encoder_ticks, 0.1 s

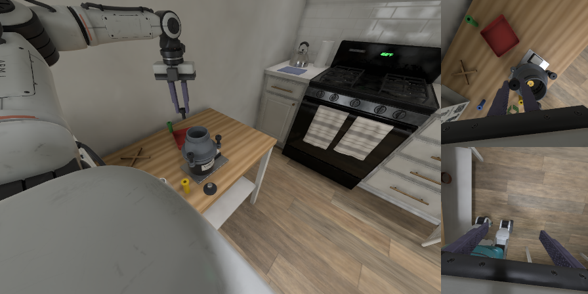R joints 139 52 -103 122 -51 97 -111, 313 -202 355, 0 0 -100, 0 -100 0, 128. L joints -15 115 12 83 114 -89 44, 402 544 284, 0 0 -100, 71 -70 0, 27. Torso joints 369. Base. Head 45 42. Camera 129 59 564, 53 52 -67, 71 -71 0
3627,2638,874,3432,1463,3149,781,128,1882,3358,2185,2997,3348,1033,2554,27,369,0,0,2048,2558,2525

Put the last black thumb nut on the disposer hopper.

3627,2637,874,3431,1463,3149,781,128,1879,3349,2180,3000,3341,1041,2553,0,368,0,0,2048,2558,2525
